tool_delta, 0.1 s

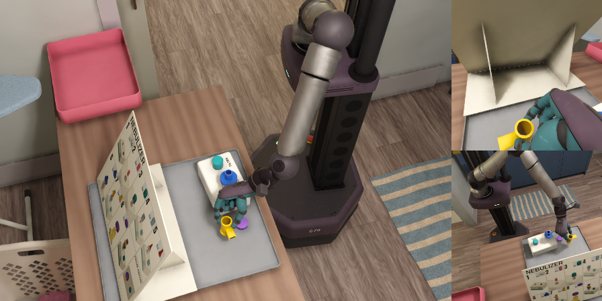R -9 1233 653, -18 85 -49, -94 -1 34, 14, tips 15 27 124, 15 67 125, 6 45 62, -10 43 56, -22 41 51. Base. Camera 1345, -1 81 59, 100 1 0

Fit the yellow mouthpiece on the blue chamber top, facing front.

R503518481513500479486t501514496i502486496m500500500r500500500l500500500 B500500500
